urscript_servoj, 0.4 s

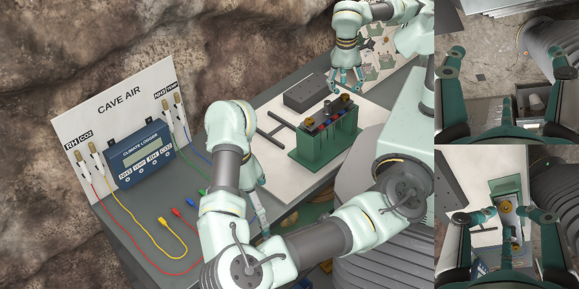R joints 74 74 -58 134 -130 132 75, 328 -341 209, 0 0 -100, -45 89 0, 40, tips 0 -28 147, 24 13 147, -24 14 146. L joints 122 64 -87 127 -109 135 -73, 324 299 346, 0 0 -100, 0 -100 0, 142, tips 0 82 147, 71 -41 147, -71 -41 147. Torso joints 427. Base. Camera -70 863 1159, 45 -59 -67, -86 -50 -14
servoj([1.2931, 1.2840, -1.0177, 2.3446, -2.2727, 2.3070, 1.3118]) # right
rq_move(183) # right
set_thumb([0.000, -0.028, 0.147]) # right
set_index([0.024, 0.013, 0.147]) # right
set_middle([-0.024, 0.014, 0.146]) # right
servoj([2.1270, 1.1222, -1.5143, 2.2170, -1.9052, 2.3549, -1.2674]) # left
rq_move(0) # left
set_thumb([0.000, 0.082, 0.147]) # left
set_index([0.071, -0.041, 0.147]) # left
set_middle([-0.071, -0.041, 0.147]) # left
set_torso([0.427])
set_base([0.000, 0.000, 0.0000])

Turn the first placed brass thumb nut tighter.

servoj([1.4643, 1.1667, -1.1672, 2.3325, -2.2221, 2.2896, 0.4758]) # right
rq_move(180) # right
set_index([0.025, 0.014, 0.147]) # right
set_middle([-0.025, 0.014, 0.146]) # right
set_base([0.000, 0.000, 0.0002])
